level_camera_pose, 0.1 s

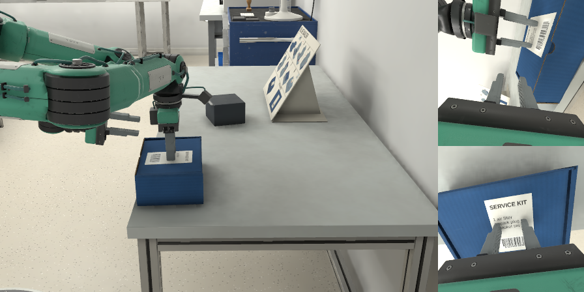R -123 477 1160, 1 100 0, 5 0 -100, 36. L -221 435 1235, 99 15 4, -15 99 -1, 27. Base. Camera 1349, 0 37 93, 100 1 0
R469619540501600500505500400036 L445609559599515504485599499027 B500500500

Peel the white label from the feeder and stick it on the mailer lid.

R469621540501600500505500400036 L444608560599515504485599499027
